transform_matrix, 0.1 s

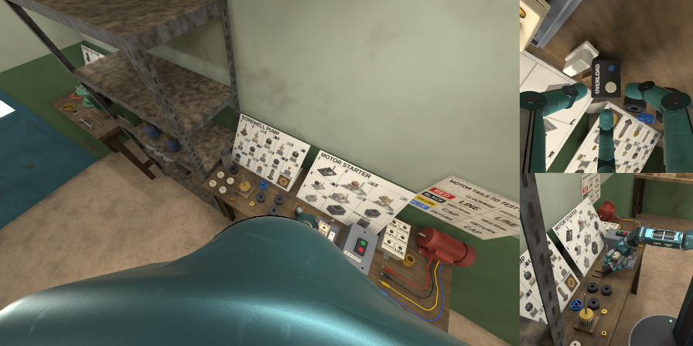R 390 -139 73, 58 8 -81, 0 99 10, 44, tips 0 -36 152, 30 17 153, -17 10 153. Base. Camera 97 11 912, 51 9 -85, 17 -99 0
matrix: -0.814 0.003 0.580 0.390 0.063 0.995 0.083 -0.139 -0.577 0.104 -0.810 0.073; gripper: 0.044; thumb: 0.000 -0.036 0.152; index: 0.030 0.017 0.153; middle: -0.017 0.010 0.153
base: 0.000 0.000 0.000

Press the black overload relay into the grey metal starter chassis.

matrix: -0.815 0.002 0.579 0.398 0.061 0.995 0.083 -0.138 -0.576 0.103 -0.811 0.062; gripper: 0.043; thumb: 0.000 -0.035 0.152; index: 0.030 0.018 0.153
